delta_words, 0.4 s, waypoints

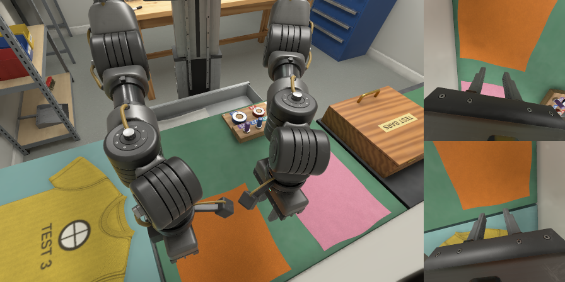R -53 479 140, 0 100 0, 36 0 -93, 38. L 139 479 212, 0 100 0, -36 0 93, 38. Base. Camera 1406, 2 76 65, 100 -2 0

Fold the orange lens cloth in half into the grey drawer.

R down 86 away 1 L down 86 away 1 B500500500
